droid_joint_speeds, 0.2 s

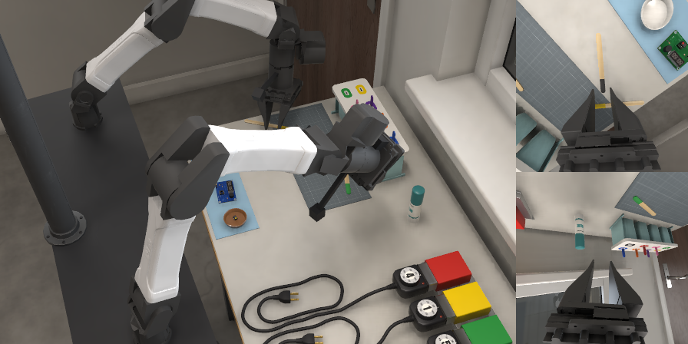R joints 9 18 101 11 80 2, 552 -188 154, 72 30 -63, -27 95 15, 27. L joints 14 51 65 70 77 64, 457 121 40, -15 -19 -97, -77 64 0, 27. Camera 79 -955 1171, 20 63 -75, 94 -35 -5

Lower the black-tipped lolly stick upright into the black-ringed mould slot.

[0.00, 0.00, 0.00, 0.00, 0.00, 0.00, 0.64, 0.00, 0.01, 0.19, -0.19, 0.00, -0.02, 0.64]
